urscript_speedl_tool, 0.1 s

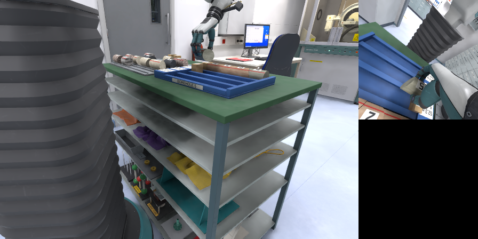R 103 74 847, -1 100 0, -80 -1 -60, 42, tips 15 19 124, 24 76 125, 6 76 125, -10 43 55, -22 42 51. Base. Camera 1060, 0 41 91, 100 -1 0

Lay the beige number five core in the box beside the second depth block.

speedl(in_tool([0.000, 0.000, 0.000, 0.00, 0.00, 0.00]), a=5)
rq_move(182)
set_thumb([0.000, 0.000, 0.000])
set_index([0.000, 0.000, 0.000])
set_middle([0.000, 0.000, 0.000])
set_ring([0.000, 0.000, 0.000])
set_little([0.000, 0.000, 0.000])
set_base([-0.042, -0.085, 0.13])
